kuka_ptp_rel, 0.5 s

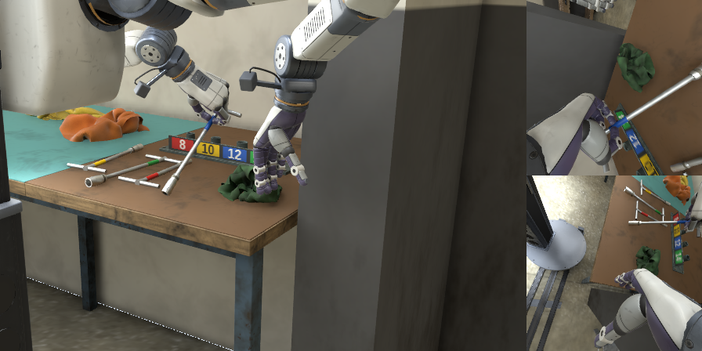R joints -15 102 -16 138 77 -47 -18, 286 -328 102, -13 -37 -92, 35 85 -39, 96, tips 15 -12 123, 21 106 124, 4 106 125, -13 107 122, -28 104 102. L joints 55 23 -74 114 30 -71 -17, 513 -32 133, 62 19 -76, -9 98 18, 0, tips 18 -37 105, 19 -54 108, 6 -45 63, -10 -42 56, -22 -42 51. Torso joints 724. Camera -650 -815 439, 83 47 -29, 50 -87 3

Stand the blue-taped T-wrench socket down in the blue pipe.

L: PTP_REL {A1 0.86, A2 -4.12, A3 -5.84, A4 5.66, A5 -23.74, A6 -12.23, A7 5.83}
